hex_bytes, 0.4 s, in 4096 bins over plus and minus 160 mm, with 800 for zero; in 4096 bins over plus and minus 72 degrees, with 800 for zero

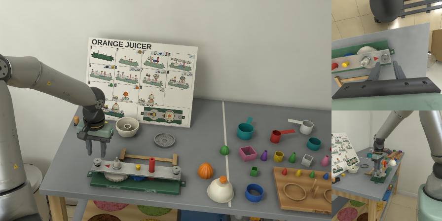R -191 885 952, 0 100 0, -98 0 17, 37. Base. Camera 990, 3 59 81, 100 -5 0

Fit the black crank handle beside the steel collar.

4719CA7FD7FF8024F0959800800800
